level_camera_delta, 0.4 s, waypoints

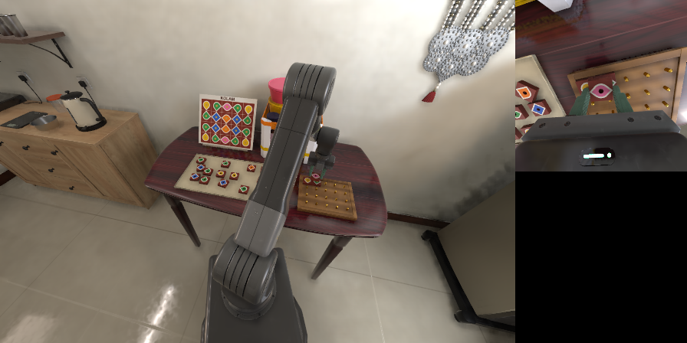R 286 659 624, 0 100 0, 94 0 -35, 43. Base. Camera 734, 0 71 70, 100 0 0

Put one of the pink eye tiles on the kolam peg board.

R556511484500483500492 B500500500
